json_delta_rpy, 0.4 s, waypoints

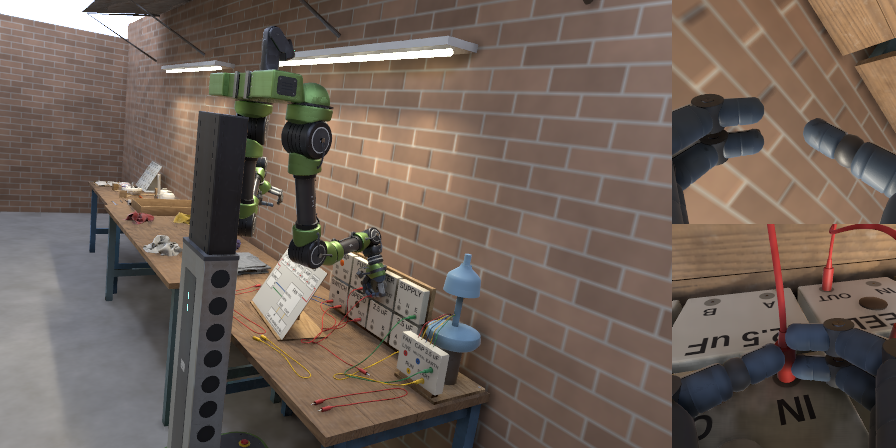R 507 -122 180, 14 17 -98, -6 98 16, 1, tips 0 -8 126, 12 9 130, -12 11 131. L 357 505 420, 75 -1 -66, -48 69 -55, 24, tips 0 21 130, 12 -20 131, -12 -20 131. Base. Camera -683 -1606 808, 54 82 -19, 84 -52 13

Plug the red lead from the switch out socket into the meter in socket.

{"right": {"position": {"x": 0.8, "y": 0.7, "z": -0.5}, "rotation": {"roll": 0.1, "pitch": -0.3, "yaw": -0.1}, "grip": 0.12, "thumb": {"thumb_x": 0.0, "thumb_y": -11.1, "thumb_z": 3.1}, "index": {"index_x": 0.0, "index_y": 10.0, "index_z": 0.0}, "middle": {"middle_x": 0.0, "middle_y": 8.0, "middle_z": -1.0}}, "left": {"position": {"x": 3.0, "y": -0.2, "z": -0.8}, "rotation": {"roll": 0.1, "pitch": 0.3, "yaw": 0.0}, "thumb": {"thumb_x": 0.0, "thumb_y": -0.1, "thumb_z": 0.1}, "index": {"index_x": 0.0, "index_y": -0.5, "index_z": 0.1}, "middle": {"middle_x": 0.0, "middle_y": 0.1, "middle_z": 0.1}}, "base": {"forward": 1.0, "left": 0.0, "turn_left": 0.0}}
